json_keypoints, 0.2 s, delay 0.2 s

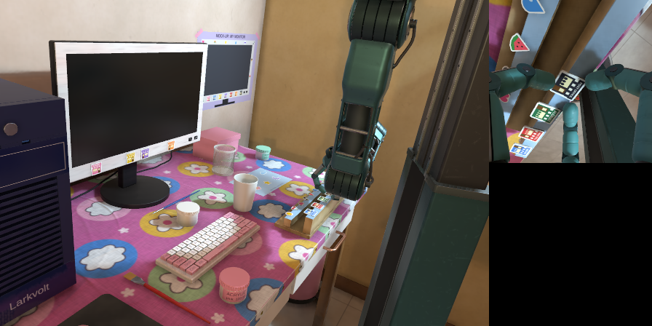R 65 -301 60, 0 0 -100, -94 34 0, 37, tips 0 -27 137, 23 13 137, -24 14 136. Base. Camera 188 798 548, 14 -92 -36, -98 -19 11
{"arm": {"points": [65.1, -300.2, 180.4, 92.0, -310.3, 60.4, 38.1, -290.8, 60.4], "thumb": [0.0, -27.2, 136.6], "index": [22.9, 13.2, 136.6], "middle": [-23.5, 13.6, 136.3]}, "base": [0.0, 0.0, 0.000]}

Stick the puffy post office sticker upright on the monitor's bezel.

{"arm": {"points": [64.9, -300.2, 182.1, 91.9, -310.5, 62.1, 37.7, -290.8, 62.1], "thumb": [0.0, -27.4, 136.7], "index": [23.2, 13.2, 136.7], "middle": [-23.2, 13.5, 136.4]}, "base": [-0.1, 0.0, 0.000]}
